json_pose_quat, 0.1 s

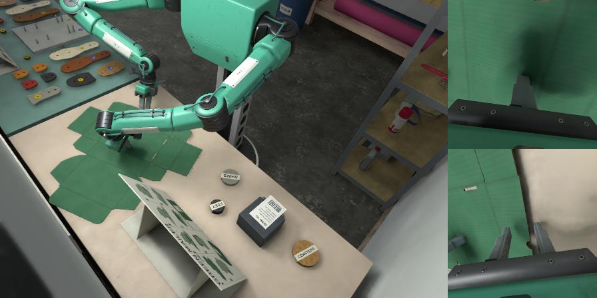R 373 -184 37, 32 6 -95, -93 -19 -32, 40. L 562 -102 16, -36 -7 -93, 91 19 -36, 0. Base. Camera 1065 580 987, -58 -29 -76, -55 83 11
{"right": {"position": [0.373, -0.184, 0.037], "rotation": [0.125, -0.764, 0.625, -0.105], "gripper": 0.040}, "left": {"position": [0.562, -0.102, 0.016], "rotation": [0.119, -0.622, -0.761, 0.140], "gripper": 0.000}, "base": [0.000, 0.000, 0.000]}

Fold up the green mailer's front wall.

{"right": {"position": [0.372, -0.175, 0.027], "rotation": [0.131, -0.762, 0.624, -0.108]}, "left": {"position": [0.559, -0.103, 0.009], "rotation": [0.122, -0.622, -0.760, 0.142]}}
